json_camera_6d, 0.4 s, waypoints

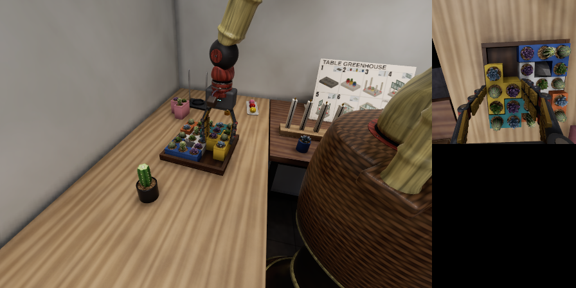R 9 -26 720, -5 82 57, -95 -22 23, 82. Base. Camera 464, 4 -82 -57
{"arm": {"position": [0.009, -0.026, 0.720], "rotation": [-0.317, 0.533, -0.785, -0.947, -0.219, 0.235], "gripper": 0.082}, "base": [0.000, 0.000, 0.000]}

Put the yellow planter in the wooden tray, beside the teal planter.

{"arm": {"position": [0.010, -0.020, 0.723], "rotation": [-0.317, 0.533, -0.784, -0.947, -0.217, 0.236], "gripper": 0.070}, "base": [0.000, 0.000, 0.000]}
